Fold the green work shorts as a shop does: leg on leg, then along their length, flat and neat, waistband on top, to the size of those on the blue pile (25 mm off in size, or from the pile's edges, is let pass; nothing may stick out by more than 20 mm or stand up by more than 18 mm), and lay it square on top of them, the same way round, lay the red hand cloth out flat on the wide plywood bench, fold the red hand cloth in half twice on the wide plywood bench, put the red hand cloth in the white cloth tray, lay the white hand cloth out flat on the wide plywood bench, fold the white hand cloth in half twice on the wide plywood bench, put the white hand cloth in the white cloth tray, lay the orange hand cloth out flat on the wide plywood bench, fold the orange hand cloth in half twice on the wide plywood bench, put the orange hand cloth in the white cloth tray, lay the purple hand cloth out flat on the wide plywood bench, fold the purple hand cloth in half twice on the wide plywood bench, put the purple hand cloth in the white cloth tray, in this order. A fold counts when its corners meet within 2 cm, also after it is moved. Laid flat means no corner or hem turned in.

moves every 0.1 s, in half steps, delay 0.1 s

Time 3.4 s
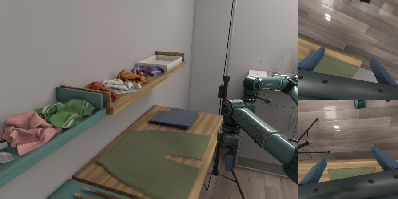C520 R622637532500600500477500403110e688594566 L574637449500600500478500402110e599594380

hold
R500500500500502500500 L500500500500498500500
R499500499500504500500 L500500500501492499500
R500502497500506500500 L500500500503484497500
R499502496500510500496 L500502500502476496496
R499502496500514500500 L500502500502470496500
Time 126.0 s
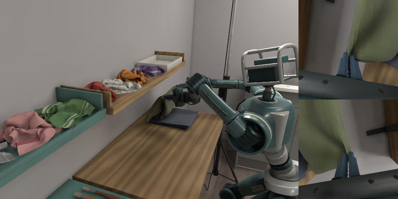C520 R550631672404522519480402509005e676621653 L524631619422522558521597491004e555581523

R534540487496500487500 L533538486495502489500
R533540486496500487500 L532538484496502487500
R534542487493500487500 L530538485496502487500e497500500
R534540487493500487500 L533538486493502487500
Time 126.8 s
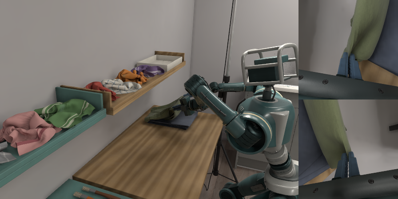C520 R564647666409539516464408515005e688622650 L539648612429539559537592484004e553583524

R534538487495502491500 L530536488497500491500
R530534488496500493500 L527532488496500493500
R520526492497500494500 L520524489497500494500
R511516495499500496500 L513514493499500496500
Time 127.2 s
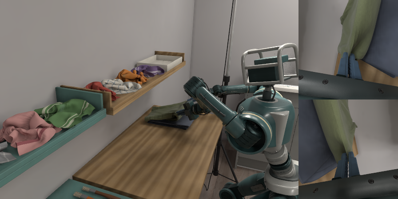C520 R571655663412544515458411518005e693624649 L545655610431544558542589482004e553586526

R506508497 L507508496
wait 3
R501498501
hold
R501500501
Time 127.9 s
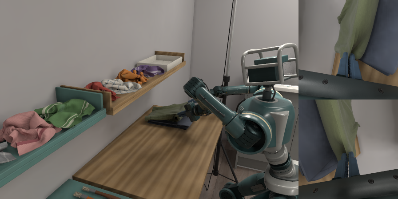C520 R572656663412546515457412519005e694624648 L546657609432545558543589482004e553587526

R503504500 L501502499
R506508500499500499500 L504506499499500499500
R510512499499500496500 L510512496497500497500e505500506
R513516496499500496500 L513516496499498496500e507500507
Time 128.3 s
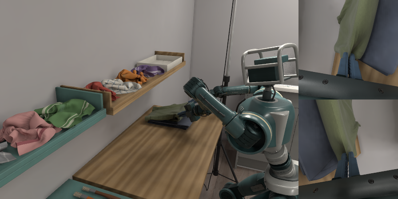C520 R572657663412546515457412519005e694624648 L547657609432545558543588481004e553587527

R516518496499502496500 L516518496499498496500
R517518495499502496500 L517518495496500496500
R517518495499500496500 L516516493497500494500
R517518495497500494500 L516516493499500496500
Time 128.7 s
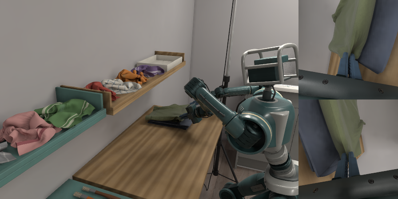C520 R575661662414549515454413520005e697625647 L550661608433548557546587480004e554588528

R517518495 L517516495499500496500
R517516495499500496500 L519516494497500494500
R517514495499500496500 L519516494
R519516494499500496500 L517516492497500497500
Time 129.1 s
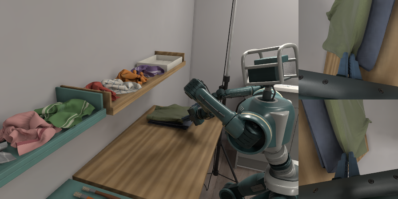C520 R579665660415552514452415521005e699625646 L554664607435551556549585479004e554590530

R519516494497500497500 L517516492497500497500
R517512495497500497500 L517514492499500496500
R513508496 L513510493
R509506497500502497500 L510508496497500497500
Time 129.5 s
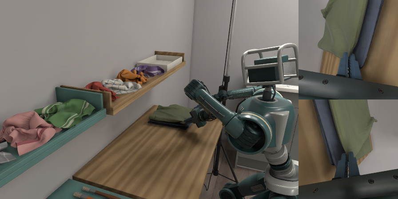C520 R583668659417554513450416522005e702625645 L557667606436553556550584479004e555591531

hold
R501500501
hold
hold
hold
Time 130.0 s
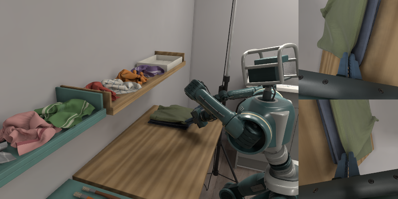C520 R584668658417554514449417522005e703625645 L558668605436553555551584478004e555591532

hold
R501500501499500499510 L500504500497500497510
R501498501499500499503 L500502500497500497503
L500500500500500497503
R500494500 L503498500
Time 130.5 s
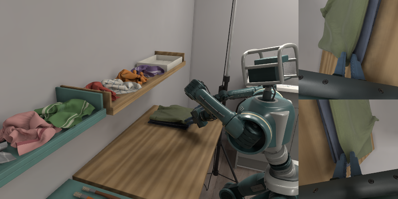C520 R584668659418555513449417523006e703625645 L558668605436554555551583478008e555591531

R500494500500500500505 L501494501500500500503
R500496500 L501494499
R501496499500500500506 L501494499500500500504
L500494500
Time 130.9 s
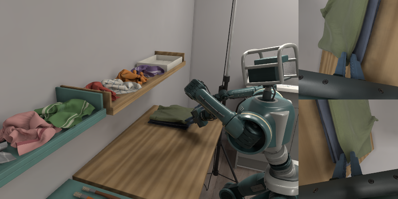C520 R584668659418555513448417523015e703625645 L559667605436554555551583478015e555591531

R501496499500500500503 L501494499500500500503
R501498499 L503496500
R504498499 L503496500
R507498499 L504496499
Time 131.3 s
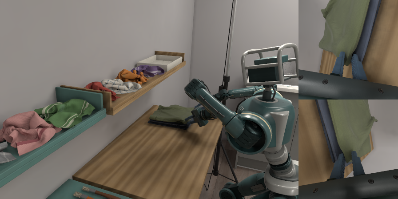C520 R584667658418555513448417523018e703625644 L559666605436554555551583478018e555590531

R507496499 L506496495
R511496498 L510498490
R516498496500500500503 L515498489500500500503
R520498495 L516496488
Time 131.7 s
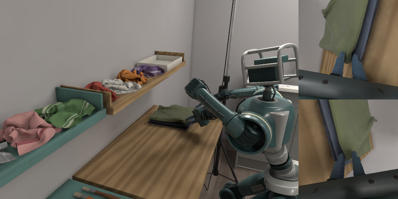C520 R587666658418555513449417523018e705625643 L561665604436554555551583478018e555589530

R521496494500500500503 L517496486
R524492494 L520492487e510486502
R527488494 L523488484500500500503
R527482494 L522484485
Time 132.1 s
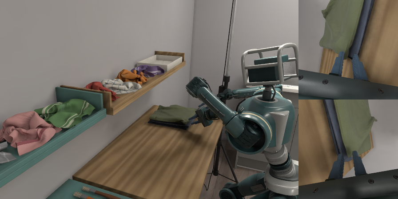C520 R592665657418555513449417523022e710625640 L565663601437554555551583478024e557587531

R519480494499500499500 L517482486500498497500
R510480496489508497500 L507482490507492490500
R503482497480516497503 L499482493515486484500
R497482497475518496500 L496484493516482479500
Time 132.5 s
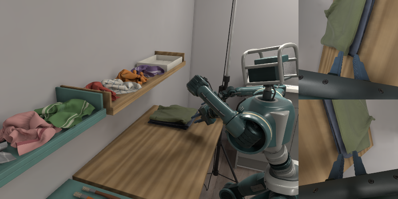C520 R596660656419557514449420530022e714624637 L568660598437555555556581483024e557585529

R495480494475518496500 L495482494518482478500
R495478491476518495500 L493482496516482479500
R492478491476518495500 L492482497516482479500
R489478491475520496500 L490480498518482478500
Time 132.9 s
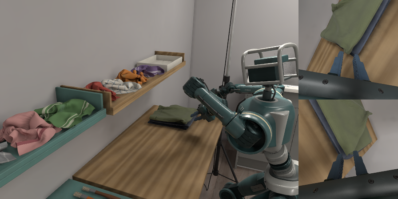C520 R595656654423562514452429551025e712624639 L567656597439558554570572502024e552586525

R486478488476520495500 L486480497516484479500
R484476485476518495500 L483480499516484479500e481500474
R479474487475518496500 L479480501516482479500
R478476488476518495500 L477480502516482479500
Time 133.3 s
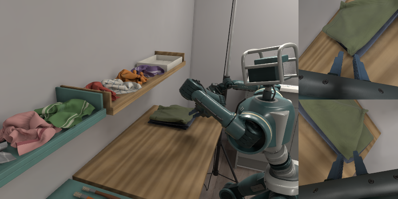C520 R591651651427567512459442570025e707623643 L564651596442561554579558520024e548587520

R475478488479516495500 L476482503515486484500
R481484488484512498500 L480486502510490488500
R489490494490506498500 L487490501506494492500
R496494498 L496496501503496497500
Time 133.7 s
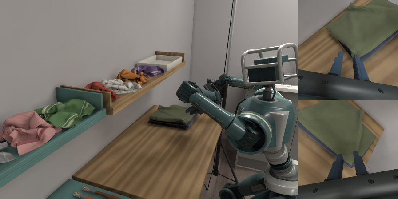C520 R587646649430571510466454582025e699622646 L559648597444563554583545533024e544588515

R497498500500500500500 L499500501
L500500500500500500500
hold
L500500500
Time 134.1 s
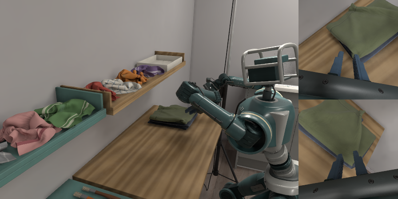C520 R586646649430571510466455582025e698621647 L559647597444563554583545535024e543588514

hold
R500500500499502501500 L496500496503502500500
R499498499496506504496 L490500490506502497497
R493496496491510508500 L479502481510504493500
R490494493488516511496 L467504471514508492500
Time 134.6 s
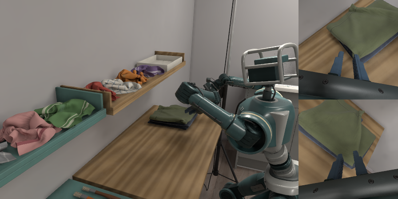C520 R586646649430570510468456584023e698621647 L558647596445562556583543535021e542589512

R488492493484520512500 L459506465520510492500e458524414
R485492492483520514500 L456506467522512491496
R485492492482520516500 L453510473522512488500
R483492491482520516495 L451512477523510489496
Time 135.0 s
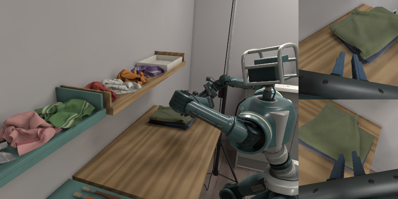C520 R583644647425565513484463592019e698622647 L549648589453557568588533534017e533594494

R482492492484520515500 L451514483522512491500
R480492494484518515496 L451516488520514489496
R479492492484518515500e490494504 L449518493520516489500e495546428
R478492494484516515500 L446522495520518489500e499550432
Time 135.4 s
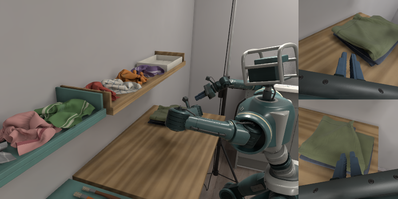C520 R579642646420557516502475597010e697622647 L538652585464548580593520530008e528607475

R475490494482516516500 L443526501519518488500e500564448
R475494494481516515490 L440530504519518488491e501570458
R473492495484516515500 L439530505519518491500e501566472
R473492495485516514500 L439532508519518491500
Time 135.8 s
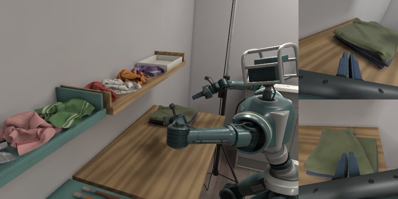C520 R574641644416550520516489598001e693621649 L526657585480538590598508518000e528620463

R477494496488512511500 L450526511516514491500
R484496498491508508500 L467518509511508495500
R493498498 L483510505506504497500
R497498500499502501500
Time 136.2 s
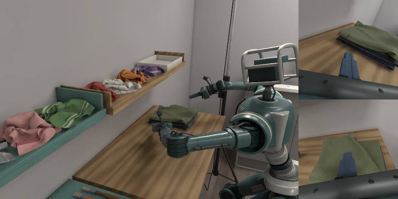C520 R569639643414544524526499597000e689622650 L515663586491528595600501509000e528628462

R500500500
hold
hold
R493502501 L500496506
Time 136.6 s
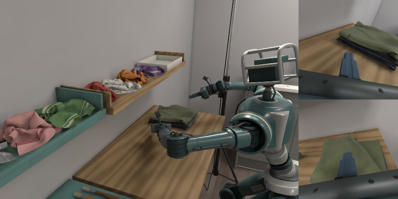C520 R569639643414544524527500596000e688622650 L514664587492528596600500508000e528628463

R486506502 L498492513499496499500
R470514506 L496484523496492498500
R454520510500498497500 L493476534490486498500e493482534
R444526511499498496500 L491474544489484497500
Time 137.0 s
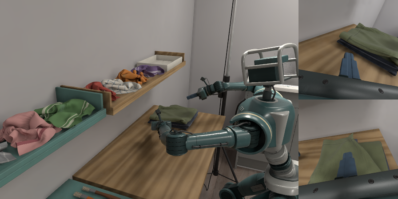C520 R564641644414544524527500596000e685622651 L513661590488530595599500512000e527627465

R442526514499498496500 L491474546489484497500
R442524514 L493476545489482497500
R442524511500498497500 L491480544487482498500
R443522509500498497500 L492484541487482498500
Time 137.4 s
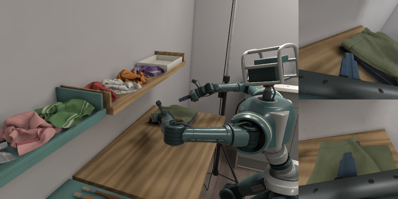C520 R551647647415547522525500597000e672623653 L512656600477539589597499525000e526622476

R444520511500498497500e446498498 L490488539489482497500e502488531
R447520511499498496500e448496497 L490492539489482497500e507476560
R444516511e448498494 L492498541487482495500
R444516511499498496500 L492498541489484497500
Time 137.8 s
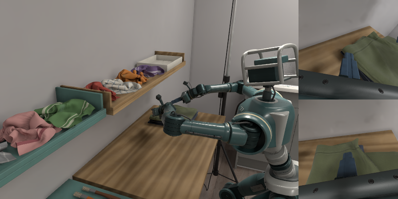C520 R538651649416550521524500597000e660623653 L510653609467547582592500538000e527617489

R442516511499498493500 L489506541490486495500
R439514511497496491500 L489508541490486495500
R442512511496496490500 L490510542490486495500
R452512510499498490500 L492512535490488495500
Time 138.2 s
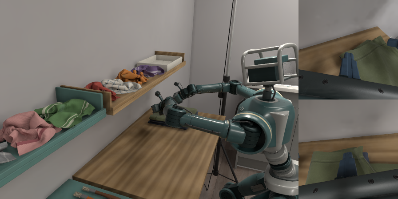C520 R525655652418555518521500598000e646623650 L507655618460555573588500548000e530614502

R464516506499498490500 L494516522492488494500
R480520502499498493500 L497518511494490497500
R491522503 L498520504
R497524503 L499526501
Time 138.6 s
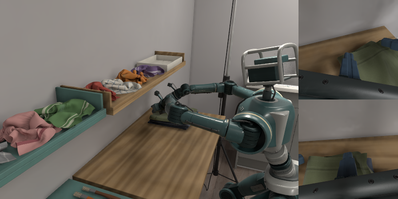C520 R518659653422560516520500598000e637623647 L506658623456560567584500555000e533614512

R497526500 L500532500
R499524499 L500528500
R500516500 L500520500
R500508500 L500512500
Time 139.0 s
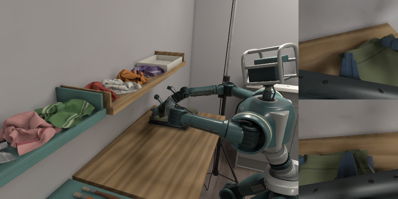C520 R518664653421560516520500598000e636625647 L506664623456560567583500555000e533618513

hold
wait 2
L500502500
L500508500
L500514500
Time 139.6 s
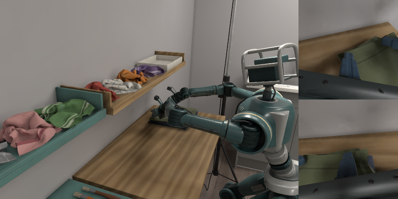C520 R518664653421560516520500598000e636626647 L506665623456560567584500555000e533619513

L500514500
L500514500
L500514500
L501516501
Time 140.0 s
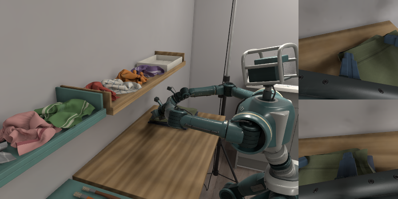C520 R518664653421560516520500598000e636626647 L506668623456560567584500555000e533620513

L501518501
hold
hold
L500518500
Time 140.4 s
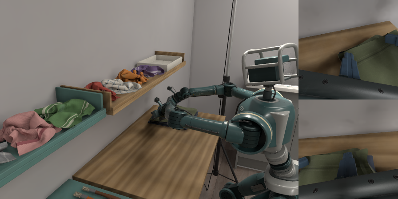C520 R518664653421560516520500598000e636626647 L506668623455559568583500555000e533621513

hold
L501518501
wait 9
R500504503
R500506503
R499506501
hold
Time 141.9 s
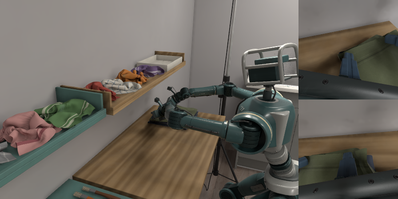C520 R518665653421560516520500598000e636626647 L506668623455559568583500555000e533621513

R499506501
hold
R499506501
R500504506
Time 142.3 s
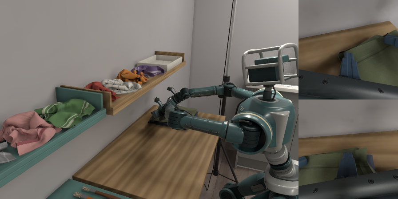C520 R518665653421560516520500598000e636626647 L506668623455559568583500555000e533621513

R502506511
R507504516
R507504516
R504504516
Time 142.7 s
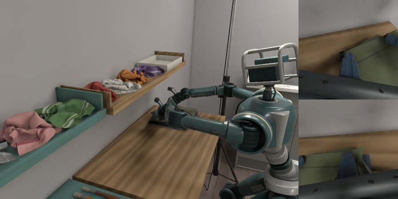C520 R519666656421560516520500598000e637627647 L506668623455559568583500555000e533621513

R504506516
R505504517 L501520501
R505504517
R505506514
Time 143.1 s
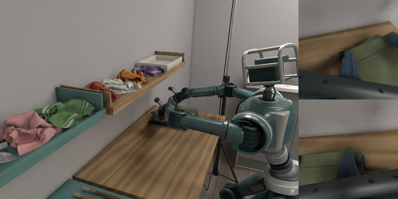C520 R521666659421560516520500598000e638627647 L506668623455558568583500555000e533621513

R505506514
R505504517
R505504517
R504506516
